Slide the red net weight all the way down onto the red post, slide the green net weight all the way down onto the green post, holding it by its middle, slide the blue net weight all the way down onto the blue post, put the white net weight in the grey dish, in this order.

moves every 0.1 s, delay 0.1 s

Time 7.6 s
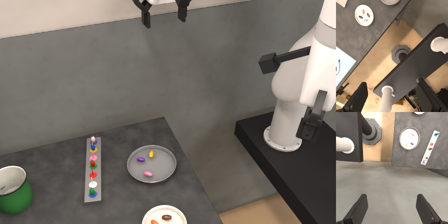C540 R498591448499600497409498458089e599558442 L563596360500600500547500588089e648558303

hold
R498502497500501500500
R494504493499503500500
R489507487498507501500
R484509484496511502500
R482511480495514502500
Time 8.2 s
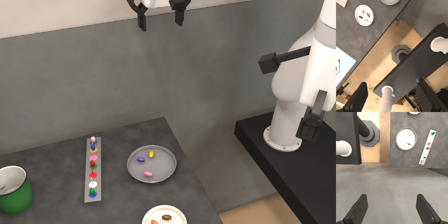C540 R494593444497600494406495466089e597558443 L563596360500600500547500588089e648558303

R479513479494517502500
R479514478494519502500
R479514477494519503500
R479515478494519503500
R479515478494519503500
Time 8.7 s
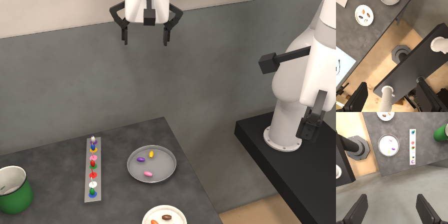C540 R483600432490599486400490500089e594558445 L563596360500600500547500588089e648558303

R479515479494519503500
R479515478494520504500
R480516478494520504500
R480517478493519503500
R480517479493519503500
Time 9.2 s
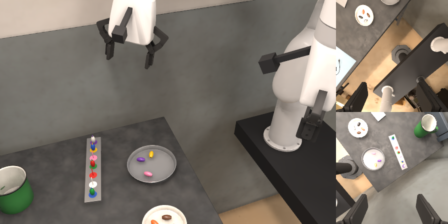C540 R473608422481596480407488534089e591558446 L563596360500600500547500588089e648558303

R479517480494519503500
R480518480494520504500
R481519480494520504460
R482520481494520504460
R481520480494519503460
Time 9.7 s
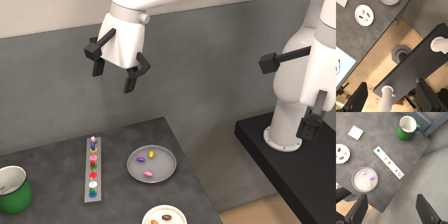C540 R464616413471593479421489561079e587558449 L563596360500600500547500588089e648558303

R481521482494519503460
R482522482494519503460
R483523483494520504477
R483523483494519504500
R484525484494520503500e478506510
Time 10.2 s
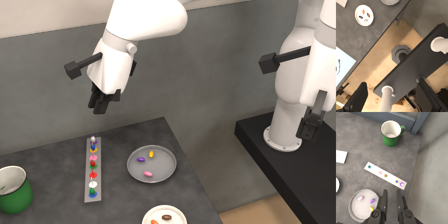C540 R455628403459589481448495585018e578560453 L563596360500600500547500588089e648558303

R485526486494520503500e478507509
R487528487495517503500
R489529487496514503500
R490529491497510502500
R493526494
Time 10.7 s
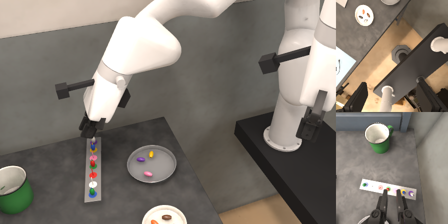C540 R449641398453587485471500596018e567564455 L563596360500600500547500588089e648558303

R496520497
R498514499
R500508500
R500504500
R500503501
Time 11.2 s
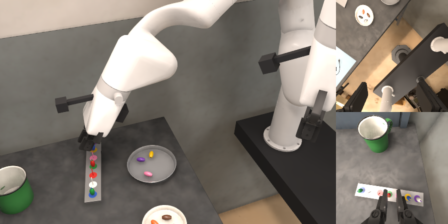C540 R449646397452586485471500596018e564565455 L563596360500600500547500588089e648558303

hold
hold
hold
R501505497
R503510495
R504518493500499500500
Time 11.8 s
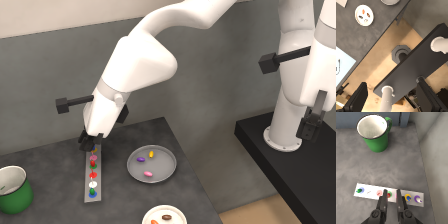C540 R449648397452586485471500596018e563566455 L563596360500600500547500588089e648558303

R502521495
R501524498
R501523498
R501519500
R500515500
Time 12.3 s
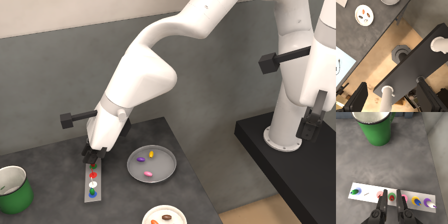C540 R450658395452586485470500595018e559568454 L563596360500600500547500588089e648558303

R500509500
R500504499
R500501500
hold
hold
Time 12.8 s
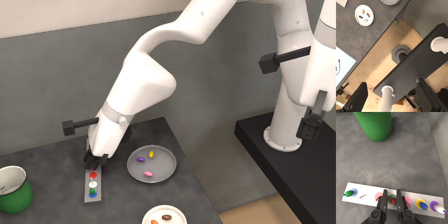C540 R450661395452586485470500595018e558569454 L563596360500600500547500588089e648558303

R500500500500500500482
hold
hold
hold
hold
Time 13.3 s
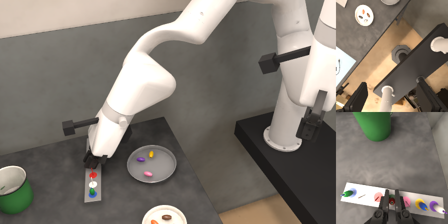C540 R450661395452586485470500595011e558569454 L563596360500600500547500588089e648558303

hold
R500497500
R500494500
R500488500
R500485500
R500482500
R500483499
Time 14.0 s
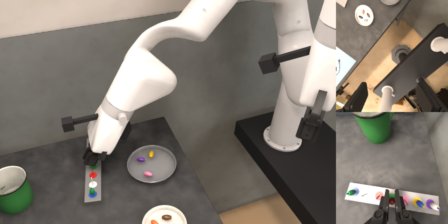C540 R450657395452586485470500595011e560567454 L563596360500600500547500588089e648558303

R500487498
R500491496
R502496492
R502497488
R503500484
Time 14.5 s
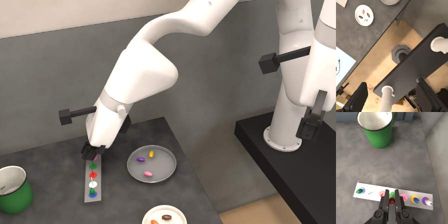C540 R450652393452586485470500595011e562567453 L563596360500600500547500588089e648558303

R502502486
R501503490
R501503494
R500503497
R501504499
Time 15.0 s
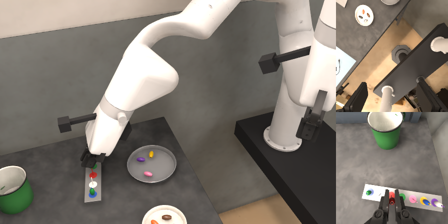C540 R451653387452586485470500595011e560567452 L563596360500600500547500588089e648558303

R500503500
R500502500
hold
hold
R500501500
R500503500
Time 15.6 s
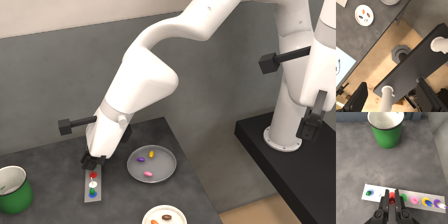C540 R451654387452586485470500595011e560568452 L563596360500600500547500588089e648558303

R500504500
R500504500
hold
hold
R500501500
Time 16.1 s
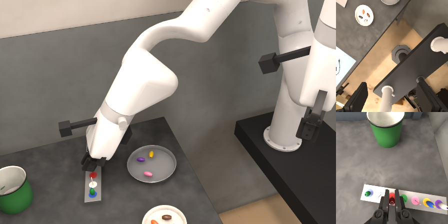C540 R451655387452586485470500595011e559568452 L563596360500600500547500588089e648558303

hold
hold
R500503500
R500507500
R501512500
R501513500
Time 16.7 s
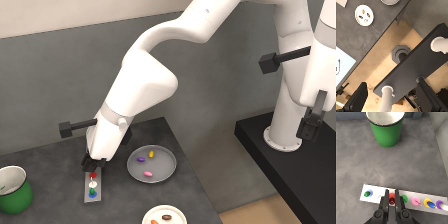C540 R451657387452586485470500595011e558569451 L563596360500600500547500588089e648558303

R500511500
R500508500e495503503
R500504500
R500502500500500500510
R500501500500500500507
